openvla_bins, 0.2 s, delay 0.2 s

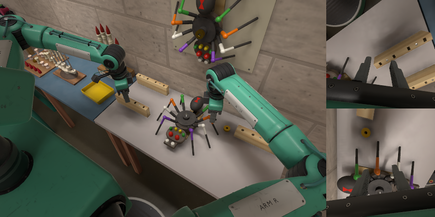R 200 23 810, 7 62 78, -20 77 -60, 48. L -161 -56 890, 9 63 77, -22 -74 63, 40. Base. Camera 801, -8 -64 -76

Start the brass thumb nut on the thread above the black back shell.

151 144 153 126 123 122 110 128 128 128 128 128 128 92 128 128 128
